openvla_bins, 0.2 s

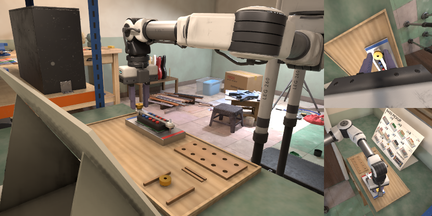R -72 -13 778, 0 95 32, 88 -15 44, 32. Camera 316, 1 -95 -32

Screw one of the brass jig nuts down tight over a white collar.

128 128 128 129 47 101 75
